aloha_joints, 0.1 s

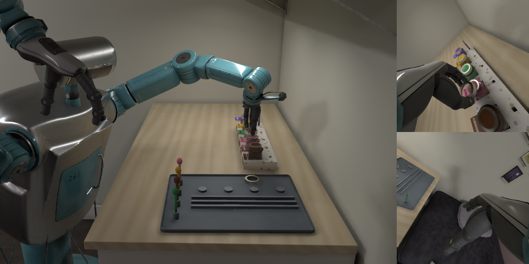R joints 170 60 -80 101 106 -114 45, 444 -314 360, 0 0 -100, 100 0 0, 96, tips 15 -12 123, 21 106 124, 4 106 125. L joints 145 28 -128 63 99 -112 135, 642 372 112, 0 -1 -100, 42 -91 1, 40, tips 15 -20 124, 24 -75 125, 7 -74 125. Torso joints 59. Base. Camera 880 -840 566, -32 88 -36, 94 34 0
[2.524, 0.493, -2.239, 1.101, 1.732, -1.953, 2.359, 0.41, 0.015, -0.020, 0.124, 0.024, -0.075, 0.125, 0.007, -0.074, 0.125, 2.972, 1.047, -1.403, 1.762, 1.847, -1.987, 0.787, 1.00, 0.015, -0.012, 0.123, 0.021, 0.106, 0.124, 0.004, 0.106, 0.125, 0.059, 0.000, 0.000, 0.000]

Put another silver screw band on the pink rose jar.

[2.510, 0.520, -2.247, 1.091, 1.699, -1.930, 2.328, 0.26, 0.017, -0.039, 0.120, 0.023, -0.064, 0.123, 0.006, -0.065, 0.123, 2.972, 1.048, -1.403, 1.762, 1.847, -1.988, 0.786, 1.00, 0.015, -0.012, 0.123, 0.021, 0.106, 0.124, 0.004, 0.106, 0.125, 0.058, 0.000, 0.000, 0.000]
